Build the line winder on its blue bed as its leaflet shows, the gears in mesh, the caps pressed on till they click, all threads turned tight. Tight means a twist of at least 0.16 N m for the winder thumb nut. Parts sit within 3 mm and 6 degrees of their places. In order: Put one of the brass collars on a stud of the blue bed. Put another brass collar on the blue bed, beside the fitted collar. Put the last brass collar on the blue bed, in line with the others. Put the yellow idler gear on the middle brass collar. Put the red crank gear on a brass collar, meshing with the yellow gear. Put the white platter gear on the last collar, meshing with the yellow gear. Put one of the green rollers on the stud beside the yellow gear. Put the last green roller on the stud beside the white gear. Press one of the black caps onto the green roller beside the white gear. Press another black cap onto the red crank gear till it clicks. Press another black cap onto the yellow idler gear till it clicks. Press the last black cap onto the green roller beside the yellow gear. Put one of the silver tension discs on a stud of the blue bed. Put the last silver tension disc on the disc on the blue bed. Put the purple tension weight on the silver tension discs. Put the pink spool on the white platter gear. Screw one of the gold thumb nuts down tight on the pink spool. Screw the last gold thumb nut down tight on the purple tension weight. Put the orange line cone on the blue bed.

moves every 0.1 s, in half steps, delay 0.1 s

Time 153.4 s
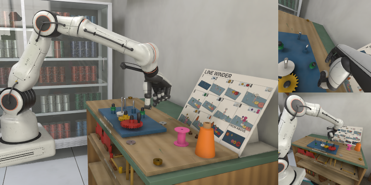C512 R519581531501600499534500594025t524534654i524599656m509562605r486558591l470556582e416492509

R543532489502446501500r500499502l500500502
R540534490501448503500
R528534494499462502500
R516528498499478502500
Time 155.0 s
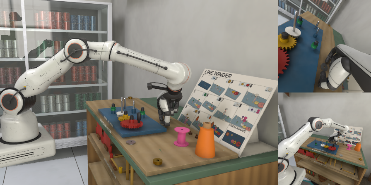C512 R530598529500600500488500599025t524534654i524599656m509562605r486557594l469556585e438513507

hold
R498502499i500500501
R498504499
Ri500501501
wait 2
Rt500507500i500495501
Rt501512500i501490501
Rt500511500i501489501
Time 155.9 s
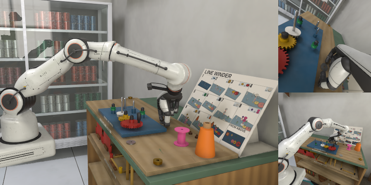C512 R530598529500600501489499599020t524538655i524596656m509562605r486557594l469556585e438513507

Rt500498500i500501501
Rt500499498i500500499m500500498r500500498l501500498
Rm500500496r500500496l501501496
R498498499t500503499i500497500m500500495r500500496
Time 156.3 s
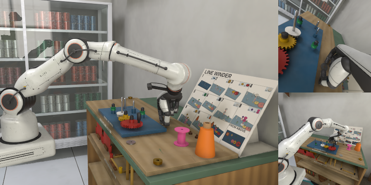C512 R530598529500600501489499599015t524541654i524593655m509562605r486557593l470556584e438513507

R498490499m500500495r500500496l500500496
R496476500i500497500m500500496r500501497l500500497
R495464502t501503499i501497499m500500497r500501497
R486450509t501504499i501496499m500501497r499501497l500501498
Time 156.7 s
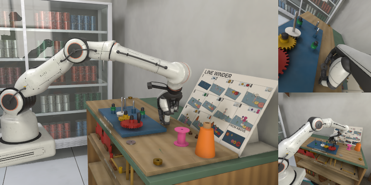C512 R529595529500600500489500599014t524542654i524591656m509562598r486557587l470557579e437512507

R473438519m500500496r499501496l500501497
R460430531t500502499i500497499m500501496
R444432542t500503499r500502498
R433440549i500497499r500502498l501501499
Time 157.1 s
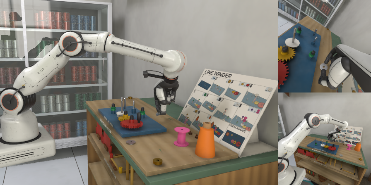C512 R523582534501600500489500599014t524542654i525591656m509563593r486558583l469558576e428502510

R424446556t500504499i500496499m500500498r500502498l501501498
R424460556t501505498i501495498r500501497l500501498
R423470558t501506498m500501498
R430484552i501494497m500501498l500500499
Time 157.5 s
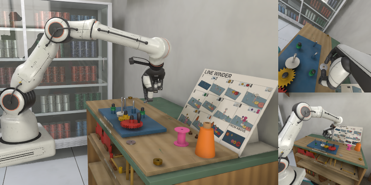C512 R509573544501600500489500599014t524542654i524591656m509563591r486560581l469559574e416492514

R439496545
R452508533t500507498r500501499
R471516519
R486516509
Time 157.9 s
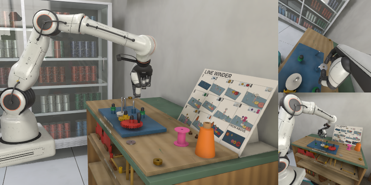C512 R496572554501600500489501599015t524542654i525591656m509564589r486561580l469559573e404486517

R495510502t501506498i501494498
Rt501504499i501496499
Ri500497499m500499502r499500501l501500501
Rt500503499m500499503r500499502l501500502
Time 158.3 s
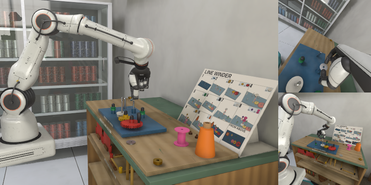C512 R495574555500600500488500599014t524542655i525591656m509564589r486561580l469559573e403486517

R498496499m500499503r500499502l501499502
R497494497r500499502
R497494497
R497496497
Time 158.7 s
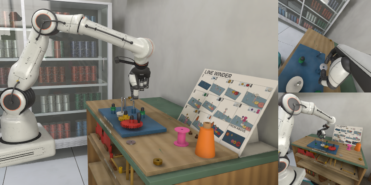C512 R494573555500600500488500599014t524542655i524591656m509563592r486560582l469558575e403485517

hold
hold
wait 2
R500502500
R500506500
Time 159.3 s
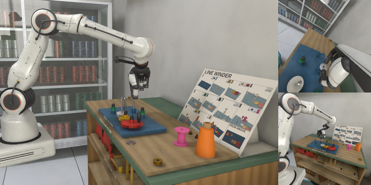C512 R494574554500600500489500599014t524542655i524591656m509563593r486560583l469558575e403485517

R498508499
R498508499
R498508499
R498506499
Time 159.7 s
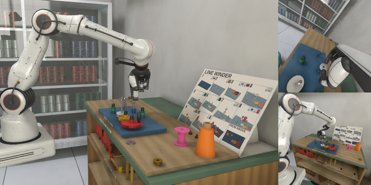C512 R495576554500600500489500599014t524542655i524591656m509563593r486560583l469558575e404486517

hold
R498500499
Rt500504499m500500501
Ri501496498m500500499r500501499
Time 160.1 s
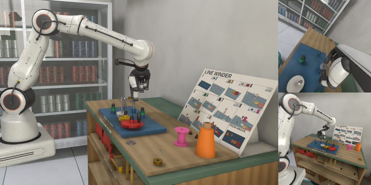C512 R495576554500600500489500599014t524542655i524591656m509563593r486560583l469558575e404486517

R500508500t501506498i501495498m500501498r500501498l500501499
R500516500m500501497r500501497l500501498
R500526500t501507497i501494498
R501532498i501493498
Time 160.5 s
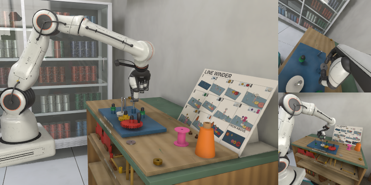C512 R495579555500600500489500599014t524542654i525592656m509564590r486561580l469559573e405486517

R498526499m500500499
R498522499r499501499
R498518499l500501499
R498512499
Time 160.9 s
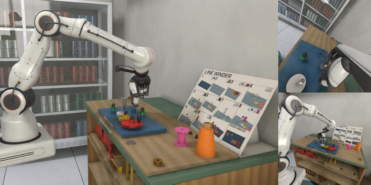C512 R495584555500600500489500599014t524542654i525592656m509564589r485561580l469559572e406487517

R498504499
hold
hold
Rt501505498i501494498
R498496499t500502499i500498499
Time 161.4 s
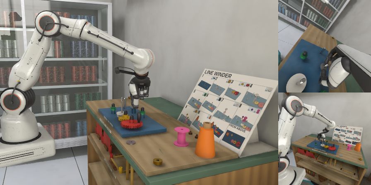C512 R495585555500600500489500599014t524542654i525592656m509564589r485561579l468560572e406487517

R498494499t500499500i500501500
R498492499t500498500i500502500
R499484497t500497500i500503500
R500470496t499494500i499506500m500499505r500499502l500499502
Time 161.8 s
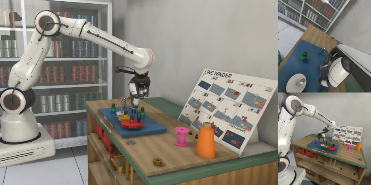C512 R495583555500600500489500599017t524540654i524594656m509564589r485561579l468560572e406487517

R500454485500506500500t499493500i499506500m500498510r500497509l501496505
R497444469500514500500m500498511r500498506l502497509
R497444443500526500500m499500508r501496506l501499504
R496450419499536502500m499500506r501497505l501500502
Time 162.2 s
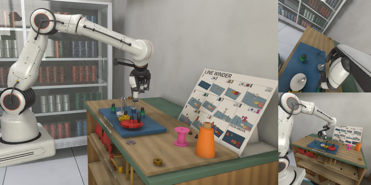C512 R495574550501600500496500600025t523534654i523599657m509561600r486559586l469556579e402485516

R497464404499542502500l500500502
R498478398500544500500m500500502r500500503
R497490393498546499500l500500502
R497498393498546499500r499501502l501500502
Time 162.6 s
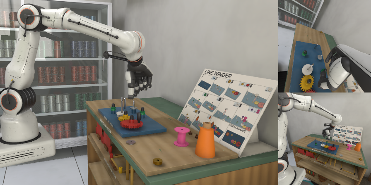C512 R495567526500600501532499595026t523533654i523600657m508562605r486556592l469556582e390481511

R497506395498546499500l501500502
R497512393497546501500r500501502
R498518398497544501500l500499501
R498524398496544499500l500499501
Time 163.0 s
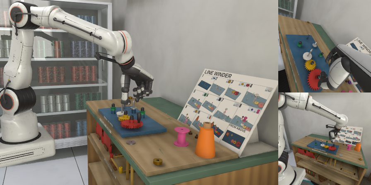C512 R494570503499600502562499578026t523533654i523600657m509562605r486557594l470556584e385480508

R497530395496546499500
R497534400496544499500
R498544407496542500500
R499548416496538500500
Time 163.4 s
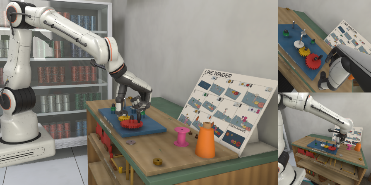C512 R494577482500600501584500554026t523533654i523600657m509562605r486557594l469555584e384480506

R499552433496530499500
R498552450496522499500
R498546471496512499500
R499536487
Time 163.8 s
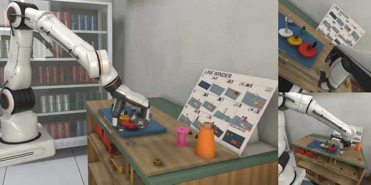C512 R494588470500600501592500538026t523533654i523600657m509562605r486557594l469555584e387481503

R499520497
R499506502498500499500
hold
hold
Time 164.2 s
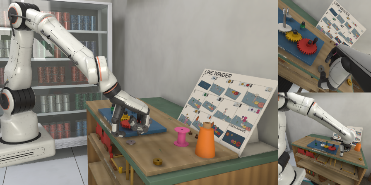C512 R494590469500600500592500538026t523533654i523600657m509562605r486557594l469555584e387481502

hold
hold
hold
R499498502
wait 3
R500510500
R501520498
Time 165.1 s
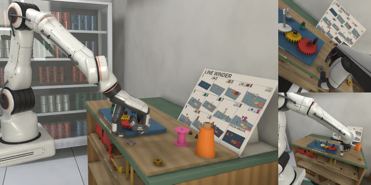C512 R494590470500600500592500538026t523533654i523600657m509562605r486557594l469555584e387481502

R498526499
R498526499
R499524502
R499518502
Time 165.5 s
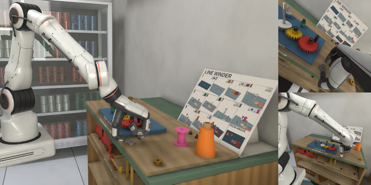C512 R494596469500600500592500538026t523533654i523600657m509562605r486557594l469555584e390482500

R499508502
hold
hold
Rt501507500i500495501
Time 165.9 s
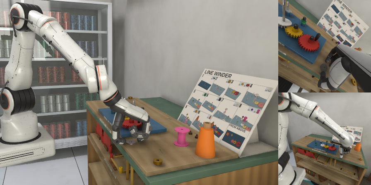C512 R494598469501600500592499538026t523533654i524599656m509562605r486557594l469555584e390482500

Rt501513500i501490501
R497502501499500502500t501512500i501489501
Rt500498500i500501500
Rt500498498i500499498m500500499r500500498l501500499
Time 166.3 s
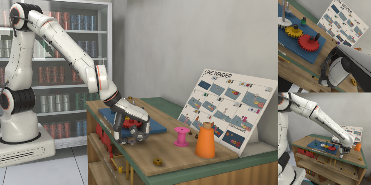C512 R495597469501600500593499538014t524542655i524593657m509562605r486557594l469555584e390482500

Rt500499498m500500496r500500496l501501497
R498498499t500502499i500497500m500500495r500500496l501501496
R498488499m500500495r500500496l500500496
R499478502t500503500i500497500m500500496r500501496l500501497
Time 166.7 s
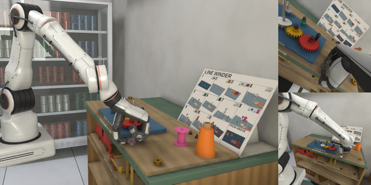C512 R494597469500600500592500538014t524541653i525592655m509562600r486557590l470556581e390482500

R500468506t501503500m500501497l500501497
R499456514t501504499i501496499m500501497r499501497l500501497
R500442528t501503499i501497499m500500496r499501496l500501497
R500432548i500497499m500500497
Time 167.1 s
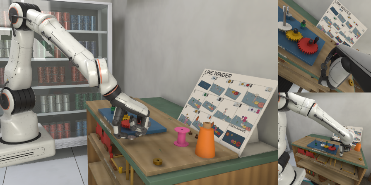C512 R494590471500600500593500538014t524542654i525591656m509563596r486558586l469558577e385481504

R499432566t500503499r500502498
R500438580t500504499i500496499m500501498r500502498l501500499
R499446588m500501497r500501497l500501498
R501454595t501505498i501495498r500501497l500501498
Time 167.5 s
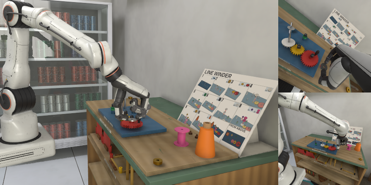C512 R494576486500600500593500538014t524542654i524591656m509563592r486560582l469558575e376479511

R500460597t501506498i501494497m500500498
R500466597
R500470601t500507498i501493498l501500499
R500476601m500501499r499501499
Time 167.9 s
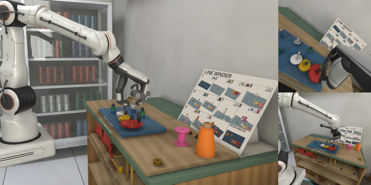C512 R494568507500600499593500538014t524542654i525591656m509563590r486560580l469559573e368478515

R500482601
R500488603
R500492603
R500500601
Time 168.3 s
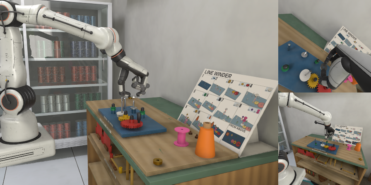C512 R494564530500600499593501538014t524542655i524591657m509564589r485561580l469559572e365478515

R502512598
R501524584
R499532566
R498534542
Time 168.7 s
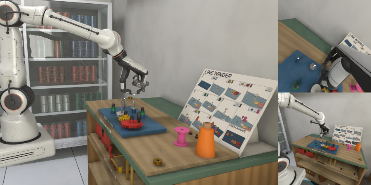C512 R495567548499600499593501538014t524542655i524591657m509564589r485561580l469559572e367478515

R500534522
R499526508
Rt501506498i501494497
Rt501504499i501496498
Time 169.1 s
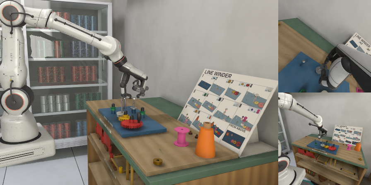C512 R494574555500600500592500538014t524542655i524591657m509564589r485561580l469559572e370478515

R501498498t501503499i501497498m500499502r500500501l500500501
Rm500499503r500499502l501499502
R501500498m500499503r500499502l501499502
R499502497i500497499m500499502r500499502l501499502
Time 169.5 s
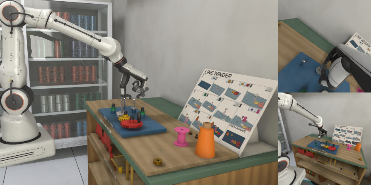C512 R495574555500600500592500538014t524541655i525591656m509563591r485560581l469558574e370478515

R499506497
R498510499
R498510499
R498510499
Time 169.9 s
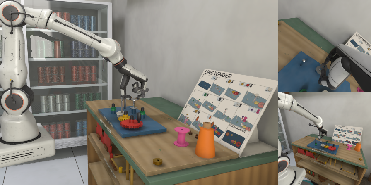C512 R495576554500600500592500538014t524542655i525591656m509562593r486559583l469558575e371478515

R499514497
R501520498
R501524498
R501526498
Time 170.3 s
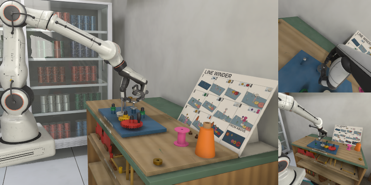C512 R495580554500600500592500538014t524541655i525591656m509562593r486559583l469558575e372478516

R499524497
R499520497
R500514500
hold
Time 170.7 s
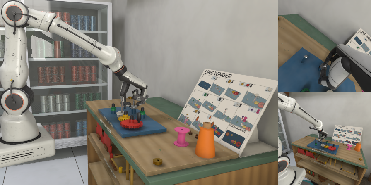C512 R495585554500600500592500538014t525541655i525590656m509562593r486559583l469558575e374478516

hold
Rt499504498m500500501
hold
hold
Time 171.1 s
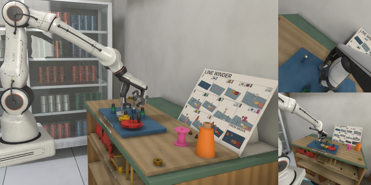C512 R495585554500600500592500538014t524541655i525590656m509562593r486559583l469558575e374478516

Rm500501499
Rt500503499i500498499m500500499
Rt500501500i500499500m500499500
R498498499t500499500i500501500m500499501
R498496499t500498500i500502500
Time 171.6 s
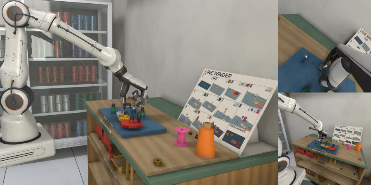C512 R495585554500600500592500538014t524541655i525591656m509562593r486559583l469558575e374478516

R501494498t500497500i500503500
R503482497500502500500t499494500i499506500m500500504r500499503l500499502
R507472492500506500500t499494500i499507500m500500508l500500504
R523466475500516500500m500500508l500499505
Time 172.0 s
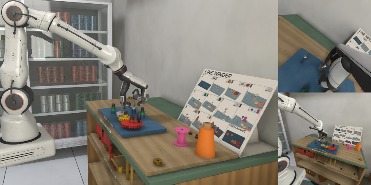C512 R495582554500600500593500537021t524536655i524596656m509562596r486559585l469557576e374478516

R541468456500528500500m500500506r500500503l500500504
R561472438498538499500m500500504
R572480428498546499500r500500503l501500502
R577488421498550499500r500500503l501500502
